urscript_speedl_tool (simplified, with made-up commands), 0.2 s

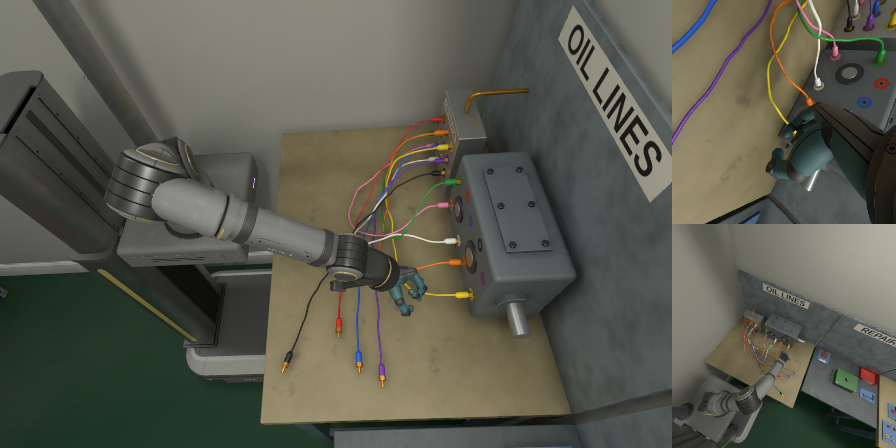R 110 730 267, 42 70 -58, 56 31 77, 11, tips 14 23 90, 15 56 92, 6 37 62. Base. Camera 810, -6 84 54, 100 7 0

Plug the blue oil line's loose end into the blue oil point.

speedl(in_tool([0.049, -0.140, 0.004, 0.36, 0.20, 0.85]), a=5)
rq_move(219)
set_thumb([0.000, 0.000, 0.000])
set_index([0.000, 0.000, 0.000])
set_middle([0.000, 0.000, 0.000])
set_base([0.000, 0.000, 0.00])
